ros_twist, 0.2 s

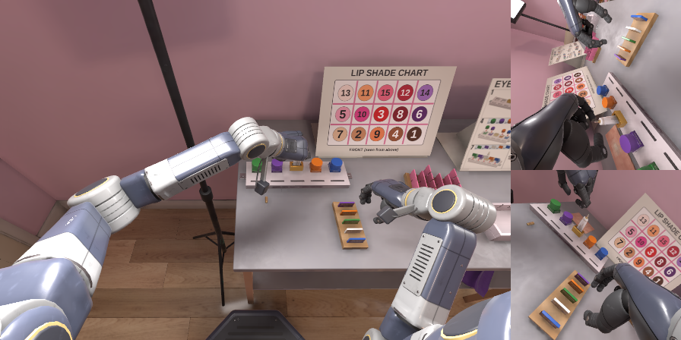R 404 -310 97, -1 0 -100, 98 19 -1, 43, tips 14 18 124, 23 76 125, 7 76 126, -10 40 66, -21 39 60. L 557 -96 137, 57 1 -82, -2 100 1, 12, tips 17 -27 107, 18 -65 108, 6 -43 74, -10 -40 66, -21 -39 59. Base. Head 0 53. Camera 108 -1 662, 60 0 -80, 0 -100 0

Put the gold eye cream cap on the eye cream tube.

right_twist: {linear: {x: -0.001, y: 0.002, z: 0.001}, angular: {x: 0.00, y: 0.00, z: 0.00}}
right_gripper: {position: 0.043}
right_thumb: {thumb_x: 0.000, thumb_y: 0.000, thumb_z: 0.000}
right_index: {index_x: 0.000, index_y: 0.000, index_z: 0.000}
right_middle: {middle_x: 0.000, middle_y: 0.000, middle_z: 0.000}
right_ring: {ring_x: 0.000, ring_y: 0.000, ring_z: 0.000}
right_little: {little_x: 0.000, little_y: 0.000, little_z: 0.000}
left_twist: {linear: {x: -0.142, y: 0.119, z: -0.026}, angular: {x: 0.00, y: 0.71, z: -0.03}}
left_gripper: {position: 0.011}
left_thumb: {thumb_x: 0.000, thumb_y: -0.005, thumb_z: -0.002}
left_index: {index_x: 0.000, index_y: 0.000, index_z: 0.000}
left_middle: {middle_x: 0.000, middle_y: 0.000, middle_z: 0.000}
left_ring: {ring_x: 0.000, ring_y: 0.000, ring_z: 0.000}
left_little: {little_x: 0.000, little_y: 0.000, little_z: 0.000}
cmd_vel: {linear: {x: 0.000, y: 0.000}, angular: {z: 0.00}}
head: {pan: 0.00, tilt: 0.00}
